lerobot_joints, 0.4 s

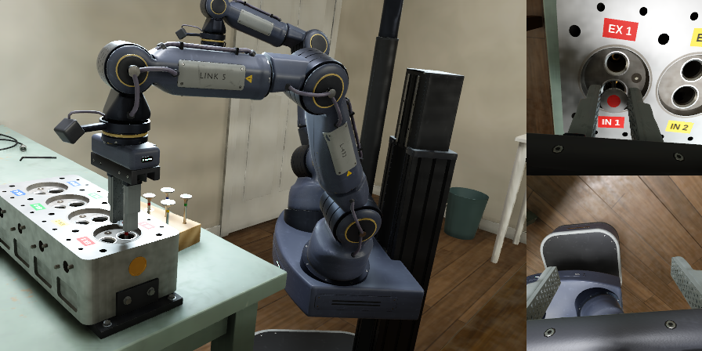R joints -14 5 6 75 -20 106 15, 381 -230 254, 0 0 -100, 0 -100 0, 110. L joints 10 25 -13 57 -13 91 19, 492 449 133, 0 0 -100, 67 -75 0, 27. Torso joints 302. Base. Camera 372 1124 419, -12 -95 -29, -99 9 10
{"right_j1.pos": -13.9, "right_j2.pos": 5.3, "right_j3.pos": 6.0, "right_j4.pos": 74.7, "right_j5.pos": -20.2, "right_j6.pos": 106.1, "right_j7.pos": 15.3, "right_grip.pos": 100, "left_j1.pos": 9.7, "left_j2.pos": 25.3, "left_j3.pos": -13.4, "left_j4.pos": 56.7, "left_j5.pos": -12.8, "left_j6.pos": 91.0, "left_j7.pos": 19.1, "left_grip.pos": 24, "t1.pos": 301.7, "forward.pos": 0.0, "left.pos": 0.0, "turn_left.pos": 0.0}

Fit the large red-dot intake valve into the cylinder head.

{"right_j1.pos": -13.9, "right_j2.pos": 5.3, "right_j3.pos": 6.0, "right_j4.pos": 74.7, "right_j5.pos": -20.2, "right_j6.pos": 106.1, "right_j7.pos": 15.3, "right_grip.pos": 100, "left_j1.pos": 9.9, "left_j2.pos": 25.3, "left_j3.pos": -13.5, "left_j4.pos": 58.4, "left_j5.pos": -12.9, "left_j6.pos": 89.3, "left_j7.pos": 19.2, "left_grip.pos": 0, "t1.pos": 301.7, "forward.pos": 0.1, "left.pos": 0.0, "turn_left.pos": 0.0}
